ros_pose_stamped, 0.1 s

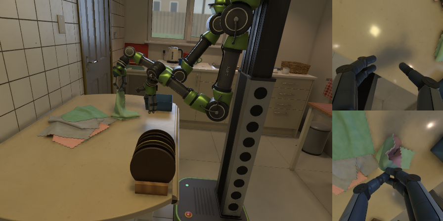R 660 -148 972, 0 0 -100, -73 -68 0, 0, tips 0 -4 145, 12 4 146, -12 -1 145. L 437 66 935, 0 -1 -100, 50 -87 1, 50, tips 0 34 145, 12 -33 147, -12 -33 147. Base. Camera 305 1119 1342, 3 -93 -36, -100 -6 6
right_pose: {position: {x: 0.6601, y: -0.1482, z: 0.9720}, orientation: {x: 0.917, y: -0.399, z: -0.001, w: 0.000}}
right_gripper: {position: 0.0000}
right_thumb: {thumb_x: 0.0000, thumb_y: -0.0035, thumb_z: 0.1448}
right_index: {index_x: 0.0115, index_y: 0.0038, index_z: 0.1463}
right_middle: {middle_x: -0.0115, middle_y: -0.0007, middle_z: 0.1455}
left_pose: {position: {x: 0.4370, y: 0.0661, z: 0.9354}, orientation: {x: 0.966, y: 0.257, z: 0.000, w: 0.004}}
left_gripper: {position: 0.0497}
left_thumb: {thumb_x: 0.0000, thumb_y: 0.0340, thumb_z: 0.1455}
left_index: {index_x: 0.0115, index_y: -0.0329, index_z: 0.1468}
left_middle: {middle_x: -0.0115, middle_y: -0.0327, middle_z: 0.1470}
base: {forward: 0.0000, left: 0.0000, turn_left: 0.000}

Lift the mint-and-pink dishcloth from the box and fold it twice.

right_pose: {position: {x: 0.6683, y: -0.1479, z: 0.9571}, orientation: {x: 0.915, y: -0.402, z: 0.002, w: -0.001}}
right_thumb: {thumb_x: 0.0000, thumb_y: 0.0181, thumb_z: 0.1319}
right_index: {index_x: 0.0115, index_y: -0.0137, index_z: 0.1374}
right_middle: {middle_x: -0.0115, middle_y: -0.0156, middle_z: 0.1373}
left_pose: {position: {x: 0.4379, y: 0.0696, z: 0.9332}, orientation: {x: 0.966, y: 0.258, z: 0.001, w: 0.002}}
left_gripper: {position: 0.0500}
left_thumb: {thumb_x: 0.0000, thumb_y: 0.0334, thumb_z: 0.1454}
left_index: {index_x: 0.0115, index_y: -0.0338, index_z: 0.1468}
left_middle: {middle_x: -0.0115, middle_y: -0.0326, middle_z: 0.1470}
